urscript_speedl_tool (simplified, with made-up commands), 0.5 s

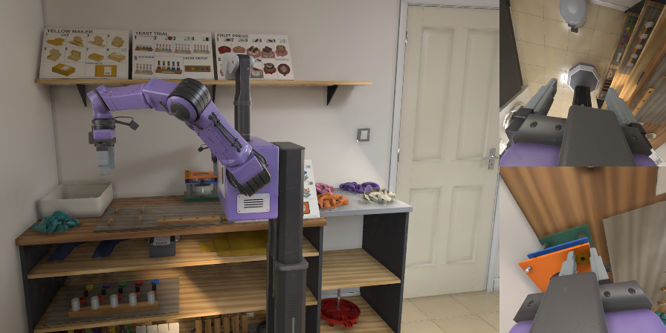R -190 404 2088, 1 100 0, 7 0 -100, 28. L -447 209 1159, 0 100 0, -18 0 98, 94. Base. Camera 1417, 0 17 98, 100 0 0

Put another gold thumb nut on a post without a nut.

right: speedl(in_tool([0.000, -0.001, 0.000, -0.01, -0.01, 1.92]), a=5)
right: rq_move(195)
left: speedl(in_tool([0.000, 0.000, 0.000, 0.00, 0.00, 0.00]), a=5)
left: rq_move(0)
set_base([0.000, 0.000, 0.000])
